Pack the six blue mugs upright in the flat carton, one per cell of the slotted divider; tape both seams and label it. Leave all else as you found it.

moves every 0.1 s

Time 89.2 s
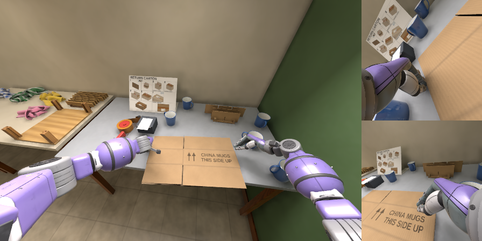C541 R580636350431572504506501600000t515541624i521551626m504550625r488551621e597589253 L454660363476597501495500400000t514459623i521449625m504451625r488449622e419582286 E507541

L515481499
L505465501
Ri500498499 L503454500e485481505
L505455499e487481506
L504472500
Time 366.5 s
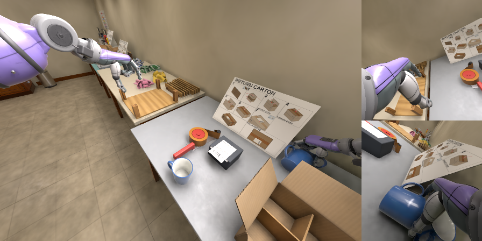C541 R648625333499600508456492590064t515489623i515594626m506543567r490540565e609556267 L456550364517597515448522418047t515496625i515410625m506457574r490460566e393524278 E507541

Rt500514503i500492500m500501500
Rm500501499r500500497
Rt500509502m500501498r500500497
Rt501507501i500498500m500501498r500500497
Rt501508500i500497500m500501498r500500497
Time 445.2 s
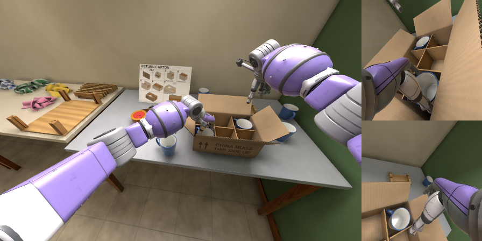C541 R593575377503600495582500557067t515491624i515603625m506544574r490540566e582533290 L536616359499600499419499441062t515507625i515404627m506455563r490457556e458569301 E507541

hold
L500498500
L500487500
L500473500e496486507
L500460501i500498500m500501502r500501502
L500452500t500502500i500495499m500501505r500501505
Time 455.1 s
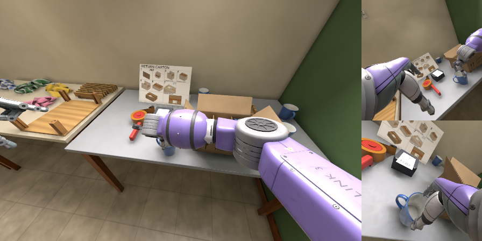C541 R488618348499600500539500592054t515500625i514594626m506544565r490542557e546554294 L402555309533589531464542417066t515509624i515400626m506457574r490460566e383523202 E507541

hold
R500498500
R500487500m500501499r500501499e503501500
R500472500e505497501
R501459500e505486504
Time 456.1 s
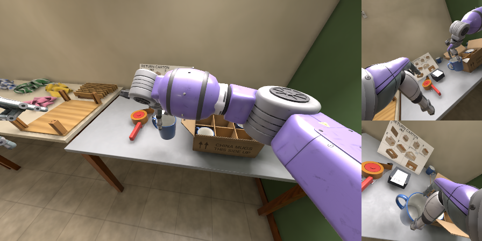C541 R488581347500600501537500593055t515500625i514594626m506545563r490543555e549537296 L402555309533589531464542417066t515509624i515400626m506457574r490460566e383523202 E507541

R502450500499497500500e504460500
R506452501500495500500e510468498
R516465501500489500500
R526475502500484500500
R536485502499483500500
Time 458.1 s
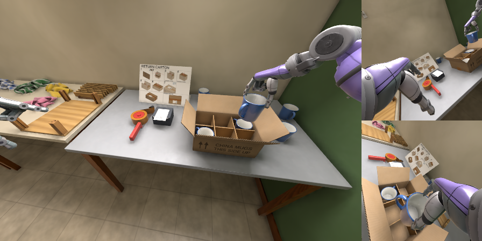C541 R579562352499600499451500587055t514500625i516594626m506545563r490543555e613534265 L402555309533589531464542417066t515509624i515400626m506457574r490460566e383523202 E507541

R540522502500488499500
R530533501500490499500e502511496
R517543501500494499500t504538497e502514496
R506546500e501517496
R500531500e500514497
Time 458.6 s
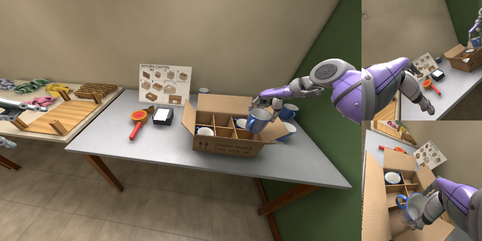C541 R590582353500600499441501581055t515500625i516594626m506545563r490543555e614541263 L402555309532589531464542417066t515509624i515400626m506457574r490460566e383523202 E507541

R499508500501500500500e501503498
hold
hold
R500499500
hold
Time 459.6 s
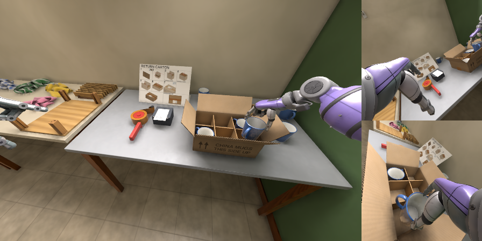C541 R590593352496600496440501580055t515500625i516594626m506545563r490543555e613546263 L402555309532589531464542417066t515509624i515400626m506457574r490460566e383523202 E507541

R500533499
R500537500
R500537500
R500531500e495511501
R499522500e496507502
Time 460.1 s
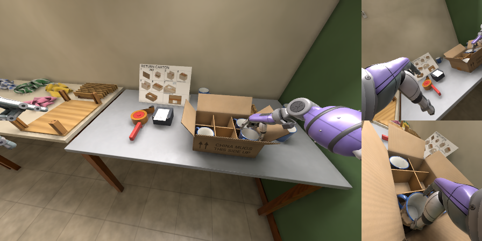C541 R590612352496600496440501580055t515500625i516594626m506545563r490543555e610554264 L402555309532589531464542417066t515509624i515400626m506457574r490460566e383523202 E507541

R500514500e497505501
R500506500e499502500
hold
hold
R500500500t502529500i501473500
Rt500510501i500491501
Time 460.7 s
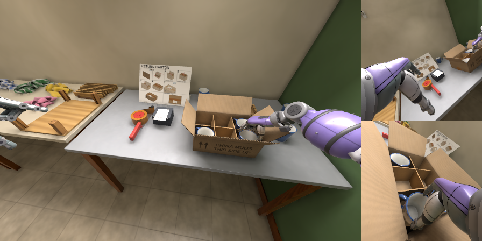C541 R590616352496600496440501580055t516500625i516594626m506545563r490543555e609555264 L402555309533589531464542417066t515509624i515400626m506457574r490460566e383523202 E507541

Rt500499500i500501500
Rt500499500
Rt500499500i500501500
Rt500499500i500501500
Rt499498500i500502500
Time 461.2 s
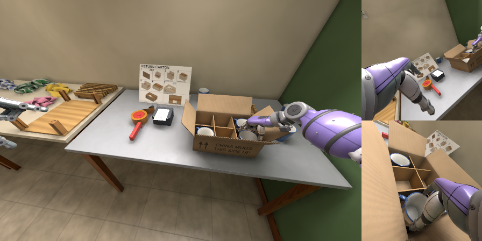C541 R590616352496600496440501580059t516497625i516597626m506545563r490543555e609555264 L402555309533589531464542417066t515509624i515400626m506457574r490460566e383523202 E507541

hold
Rt500499500
Rt500498500i500501500m500499505r500498504
Rt500497499i500502499m500499506r500497506
Ri500503499m500500506r500498508
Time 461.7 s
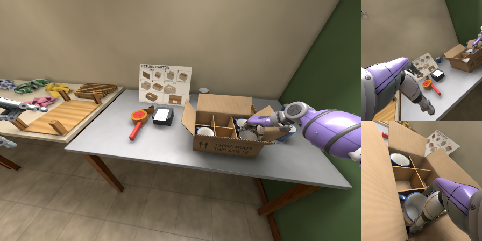C541 R590615352496600496440501580064t515492624i516599626m506544568r490541560e609555264 L402555309533589531464542417066t515509624i515400626m506457574r490460566e383523202 E507541

Rt500499500m500500506
Rr500500504
Rt500499500m500499503
Rm500500502
R500498500r500500501
R500487500m500500501
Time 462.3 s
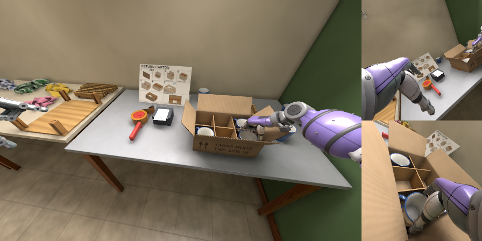C541 R590615352496600496440501580065t516492624i516600626m506544574r490540565e609555264 L402555309533589531464542417066t515509624i515400626m506457574r490460566e383523202 E507541

R500473500
R501461500
R501452500
R500447500
R500447500e504477501
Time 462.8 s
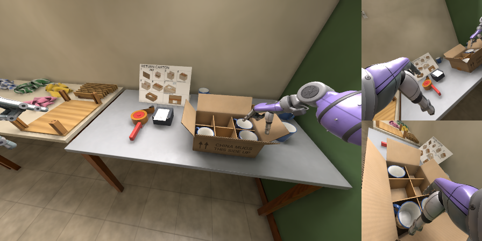C541 R590594352496600496440501580066t515491624i516600626m506544574r490540566e613547263 L402555309533589531464542417066t515509624i515400626m506457574r490460566e383523202 E507541

R500447500e503475502
R500450500
R500469500
hold
R500500500
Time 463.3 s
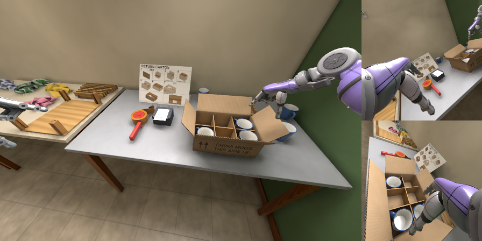C541 R590575352496600496440501580066t515491624i516600626m506544574r490540566e613538265 L402555309533589531464542417066t515509624i515400626m506457574r490460566e383523202 E507541

hold
B501500500
B509496499
B523491498
B535486496
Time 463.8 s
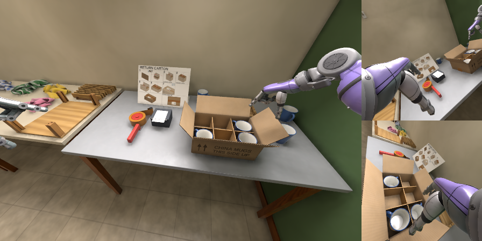C541 R590574353496600496440501580066t515491624i516600626m506544574r490540566e613539264 L402555309533589532465543417066t515509624i515400626m506457574r490460566e382524201 E508541

B538485496
B532488497
B518493498
hold
hold
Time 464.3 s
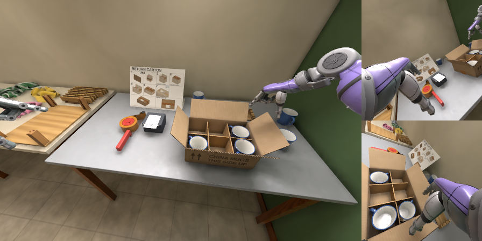C541 R590575352496600496440501580066t515491624i516600626m506544574r490540566e613538265 L402555309532589531464542417066t515509624i515400626m506457574r490460566e383523202 E507541

hold
hold
hold
hold
hold
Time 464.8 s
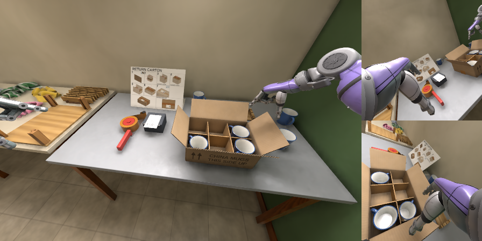C541 R590575352496600496440501580066t515491624i516600626m506544574r490540566e613539265 L402555309533589531464542417066t515509624i515400626m506457574r490460566e383523202 E507541

R508502500500507500500t500497499i500505498
R517505502500515499500
R522506502500518499500t500497499
R521505501501518499500
R521505501501518499500
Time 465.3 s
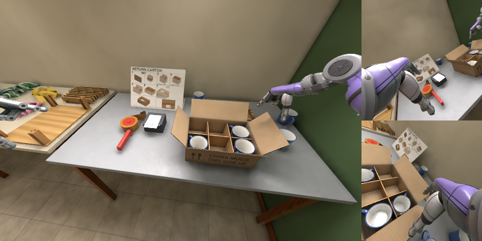C541 R599577353496600497464501593069t515488623i516601625m506544574r490540566e616539260 L402555309533589531464542417066t515509624i515400626m506457574r490460566e383523202 E507541

R521505502501518500500
R521505502501518500500
R520505502500518499500
R521505501500518499500
R520505502501517499500
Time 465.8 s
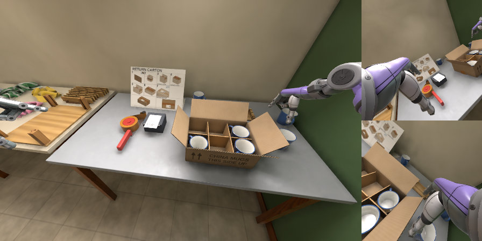C541 R610580354496600499496501600070t515488623i516601625m506544574r490540566e618539257 L402555309533589531464542417066t515509624i515400626m506457574r490460566e383523202 E507541

R521505502501517499500
R523506502500518499500e501497498
R525507501500518499500
R527506502500518498500
R528507502500518499500
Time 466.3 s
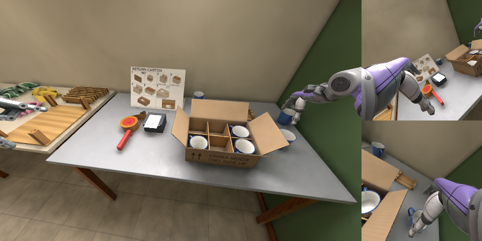C541 R622583355498600500526500596070t515488623i516601625m506544574r490540566e618539256 L402555309533589531464542417066t515509624i515400626m506457574r490460566e383523202 E507541

R528507503500517499500
R529508503499518499500
R528508503499518499500
R528507502500518498500
R526507502500517498500
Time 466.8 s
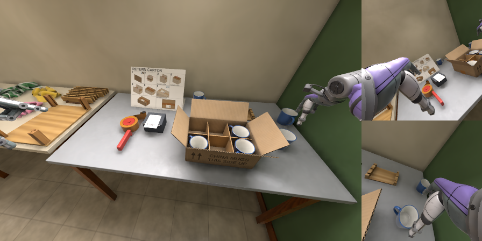C541 R639587356499600500559500581070t515488623i516601625m506544574r490540566e616540261 L402555309532589531464542417066t515509624i515400626m506457574r490460566e383523202 E507541

R517504501500510499500
R506501501
hold
hold
hold
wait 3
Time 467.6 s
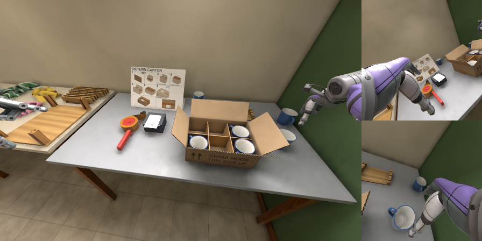C541 R642588356500600500563500577070t515488623i516601625m506544574r490540566e614540263 L402555309533589531464542417066t515509624i515400626m506457574r490460566e383523202 E507541

hold
R499520500500501500500
R499540500e497513502
R499548501
R500542501
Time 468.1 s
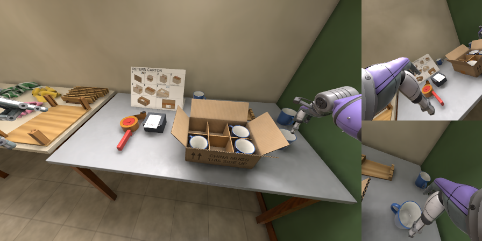C541 R641603357500600500564500577070t515488623i516601625m506544574r490540566e613544264 L402555309532589531464542417066t515509624i515400626m506457574r490460566e383523202 E507541

R499536500500501500500
R499527500
R500525500
R500523500
R500514500
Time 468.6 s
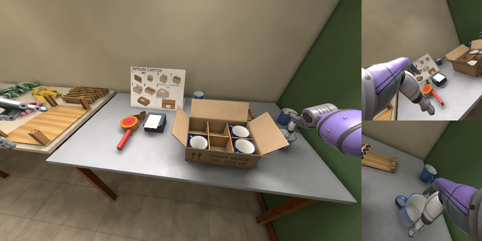C541 R641617357500600500565500576070t515488623i516601625m506544574r490540566e609552266 L402555309532589531464542417066t515509624i515400626m506457574r490460566e383523202 E507541

hold
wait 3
Rt500505501i499500500
Rt500511501i500495500
Rt500515501i500490500
Rt500507501i500490500
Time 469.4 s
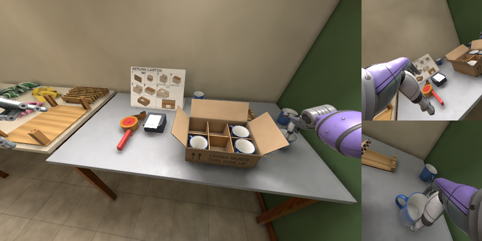C541 R641618357500600500565500576056t515498624i515595625m506544574r490540566e609552266 L402555309533589531464542417066t515509624i515400626m506457574r490460566e383523202 E507541

Ri500499501
Rt500518501i500485502m500500498r500500498
Rt501534499i501470500m500500497r500500497
Rt502541496i503461497m500500497
Rm500500497r500500497
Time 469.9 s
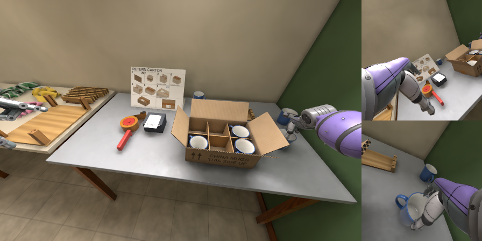C541 R641618357500600500565500576054t515500625i516594626m506544571r490540563e609552266 L402555309533589531464542417066t515509624i515400626m506457574r490460566e383523202 E507541

Rt502540496i502462497m500500497r500500497
R500500500m500500497
Rm500500497r500500497
hold
Rm500500497r500501497
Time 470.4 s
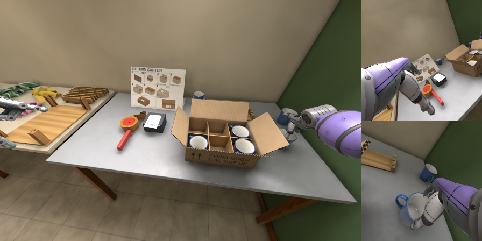C541 R641618357500600500565500576054t515500625i515594626m506544567r490540559e609552266 L402555309533589531464542417066t515509624i515400626m506457574r490460566e383523202 E507541

hold
Rm500500497r500501498
hold
hold
R500490500m500501499r500502499
R500477500
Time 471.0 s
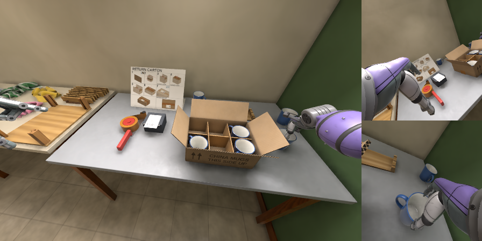C541 R641617356500600500565500576054t515500625i515594626m506544563r490542556e609552266 L402555309532589531464542417066t515509624i515400626m506457574r490460566e383523202 E507541

R501462500
R500452499e511477493
R499446500e509475494
R498446500500500500500e506477496
R496447500e504479498
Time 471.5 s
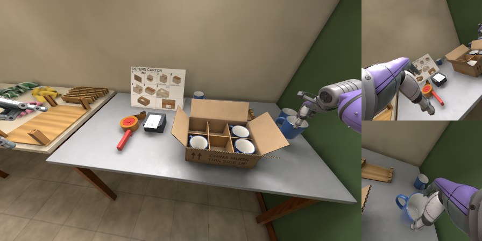C541 R641592357500600500565500576054t515500625i515594626m506545563r490544555e614541263 L402555309533589531464542417066t515509624i515400626m506457574r490460566e383523202 E507541

R492448501e501481500
R484453502500501500500e499483504
R475458503500502500500e498483504
R465466503499503500500e496484505
R457471504499503500500
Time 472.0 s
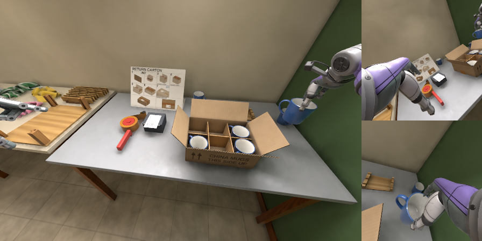C541 R630569357500600500567500574054t515500625i514593626m506545563r490544555e614532264 L402555309532589531464542417066t515509624i515400626m506457574r490460566e383523202 E507541

R452476505500504500500
R451482505500504501500t500540496
R450489505500504501500
R448495505500505500500
R447499505499506500500e480496520
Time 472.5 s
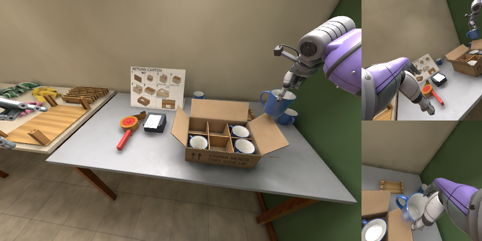C541 R607561360500600501572500570054t514500625i514594626m506545563r490544555e607529271 L402555309532589531464542417066t515509624i515400626m506457574r490460566e383523202 E507541

R447500505499506500500e477495522
R448501506500505500500e476497521
R449505505500504500500e474501522
R450509505500504500500e473503520
R450516505e472506519
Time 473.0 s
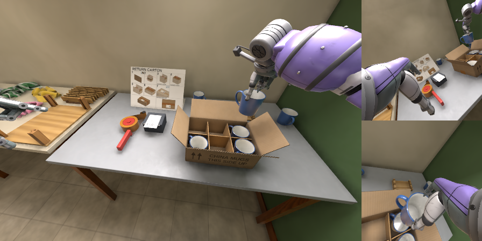C541 R576563363500600501579500562054t514500625i515594626m506545563r490544555e594528283 L402555309532589531464542417066t515509624i515400626m506457574r490460566e383523202 E507541

R454521504499501501500e474509516
R458526504499501501500e475512514
R469534503500501500500e481516510
R479543502t503540496e487521506
R489534501e494517502
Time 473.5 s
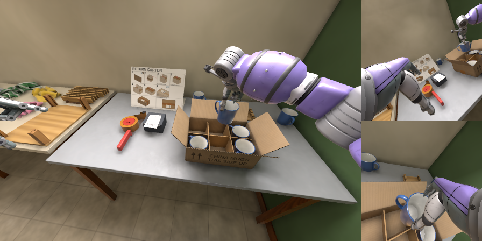C541 R557579365500600500580500560054t514500625i515594626m506545563r490544555e583536289 L402555309532589531464542417066t515509624i515400626m506457574r490460566e383523202 E507541

R496516500
hold
hold
hold
hold
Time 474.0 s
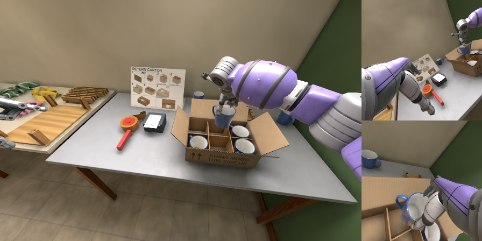C541 R556583365500600500580500560054t514500625i515594626m506545563r490544555e582538289 L402555309532589531464542417066t515509624i515400626m506457574r490460566e383523202 E507541

R499514500499501501500
R497527501499502502500
R498530501
R499527500
R500530499
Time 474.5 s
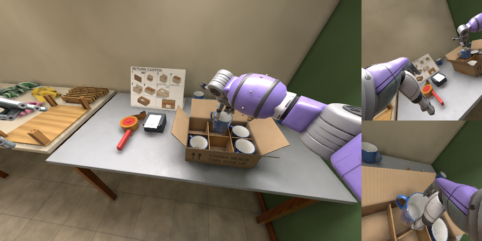C541 R555595365498600499581502559054t514500625i515594626m506545563r490544555e581544289 L402555309532589531464542417066t515509624i515400626m506457574r490460566e383523202 E507541

R500535500e495515499
R500537500e494515499
R500533500e494514499
R500528500e495513499
R500519500
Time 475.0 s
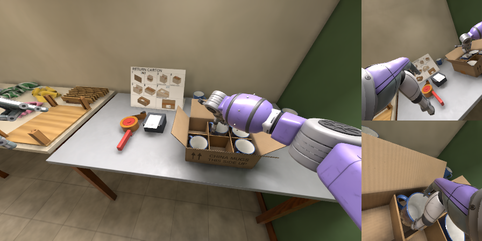C541 R555614366498600499581502559054t514500625i515594626m506545563r490544555e578552289 L402555309532589531464542417066t515509624i515400626m506457574r490460566e383523202 E507541

R500509500
R500503500
hold
hold
hold
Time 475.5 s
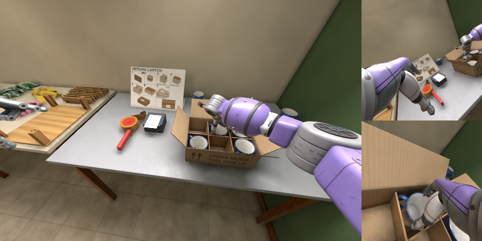C541 R555616366498600499581502559054t514500625i515594626m506545563r490544555e577554289 L402555309532589531464542417066t515509624i515400626m506457574r490460566e383523202 E507541

hold
hold
R499499499
hold
R500499500
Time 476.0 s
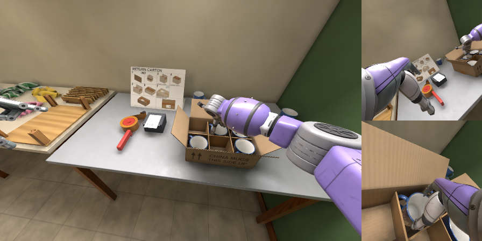C541 R555616365498600499581502559054t514500625i515594626m506545563r490544555e578554289 L402555309533589531464542417066t515509624i515400626m506457574r490460566e383523202 E507541

hold
hold
Rt501520501i501480501
Rt499500500i500499500
Rt500499500i500501500
Rt500499500i500502500
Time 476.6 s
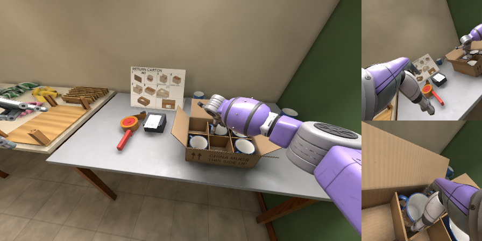C541 R555616365498600499581502559058t514497624i514596626m506545563r490544555e577554289 L402555309533589531464542417066t515509624i515400626m506457574r490460566e383523202 E507541

Rt500499500i500502500
Rt500499500i500502500
Rt501495500i500505499m500499504r500498504
Rt501494499m500498507r500497506
Rt501496500m500499508r500497507
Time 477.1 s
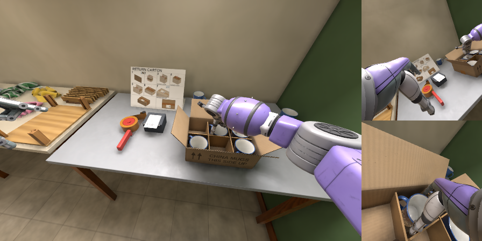C541 R555616365498600499581502559066t515491624i514601625m506543568r490541560e578554289 L402555309533589531464542417066t515509624i515400626m506457574r490460566e383523202 E507541

Rm500500506r500499506
Ri501501500m500501504r500500504
Rt500501500m500500503r500500503
Rm500500502
hold
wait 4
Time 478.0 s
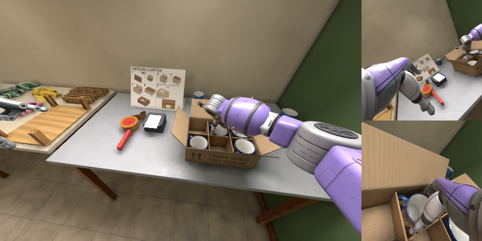C541 R555616365498600499581502559067t515491624i515602625m506543574r490540566e578554289 L402555309533589531464542417066t515509624i515400626m506457574r490460566e383523202 E507541

R500493500
R500481500
R500466500
R500455500
R500449500e506473503
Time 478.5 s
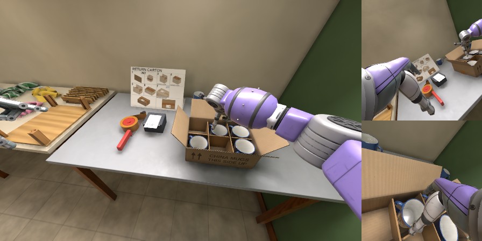C541 R555603365498600500581502559067t515491624i515602625m506543574r490540566e580548289 L402555309533589531464542417066t515509624i515400626m506457574r490460566e383523202 E507541

R500447500e504471503
R500446500e502472503
R500446500e500473503
R500458500
R500480500
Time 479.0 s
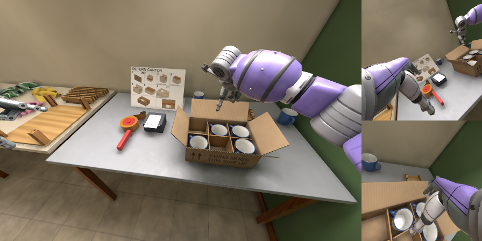C541 R555576365498600499581502559067t515491624i515602625m506543574r490540566e581534290 L402555309533589531464542417066t515509624i515400626m506457574r490460566e383523202 E507541

hold
hold
R500500500
B503499500
B511497500
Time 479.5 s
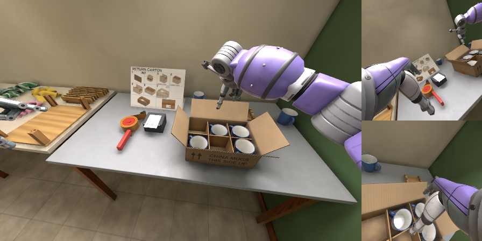C541 R555574365498600499581502559067t515491624i515602625m506543574r490540566e581533291 L402555309533589531464542417066t515509624i515400626m506457574r490460566e383523202 E507541

B523493500
B536490500
B547487501
B555484501
B560482501
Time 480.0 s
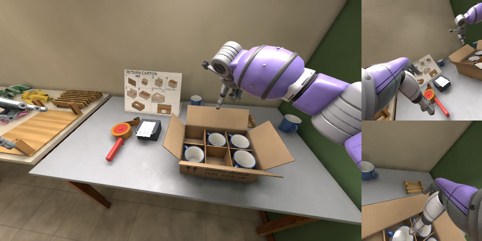C541 R555574365498600499581502559067t515491624i515602625m506543574r490540566e582533291 L402555309533589531464542417066t515509624i515400626m506457574r490460566e383523202 E508541

B561482500
B561483500
B556484501
B552485501
B544488500
